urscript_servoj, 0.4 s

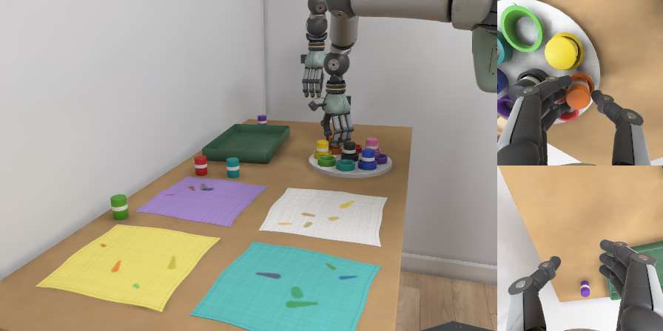R joints 111 37 -129 66 -72 25 28, 638 -390 160, 0 -1 -100, 0 100 -1, 61, tips 0 -40 145, 23 39 147, 0 38 147, -23 38 147. L joints 97 -14 -116 73 -66 14 -42, 494 -129 58, 0 0 -100, 77 -64 0, 40, tips 0 27 145, 23 -21 145, 0 -30 147, -23 -20 145. Torso joints 750. Base. Camera 134 1188 443, 43 -84 -33, -90 -44 -4
servoj([1.9334, 0.6393, -2.2548, 1.1546, -1.2617, 0.4402, 0.4847]) # right
rq_move(132) # right
set_thumb([0.000, -0.040, 0.145]) # right
set_index([0.023, 0.039, 0.147]) # right
set_middle([0.000, 0.038, 0.147]) # right
set_ring([-0.023, 0.038, 0.147]) # right
servoj([1.6945, -0.2400, -2.0168, 1.2663, -1.1454, 0.2460, -0.7326]) # left
rq_move(175) # left
set_thumb([0.000, 0.027, 0.145]) # left
set_index([0.023, -0.021, 0.145]) # left
set_middle([0.000, -0.030, 0.147]) # left
set_ring([-0.023, -0.020, 0.145]) # left
set_torso([0.750])
set_base([0.000, 0.000, 0.0000])

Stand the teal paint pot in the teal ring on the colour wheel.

rq_move(131) # right
set_thumb([0.000, -0.041, 0.145]) # right
set_middle([0.000, 0.039, 0.147]) # right
set_ring([-0.023, 0.039, 0.147]) # right
rq_move(155) # left
set_thumb([0.000, 0.035, 0.144]) # left
set_index([0.023, -0.033, 0.147]) # left
set_middle([0.000, -0.033, 0.146]) # left
set_ring([-0.023, -0.033, 0.147]) # left
